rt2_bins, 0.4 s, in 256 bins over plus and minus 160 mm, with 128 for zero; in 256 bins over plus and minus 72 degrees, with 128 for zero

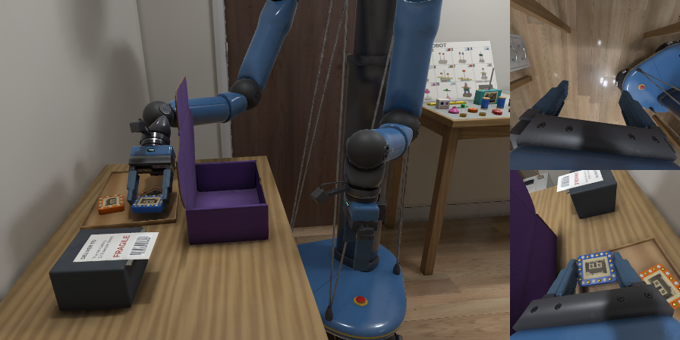R 720 -52 847, 53 56 -63, 73 -69 0, 65. L 454 311 750, 3 0 -100, -72 -69 -2, 94. Base. Camera 1060 646 1211, -64 -67 -38, -72 70 -3

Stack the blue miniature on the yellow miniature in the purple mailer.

0 125 124 144 128 128 128 106 128 128 128 128 128 128 0 128 128 128
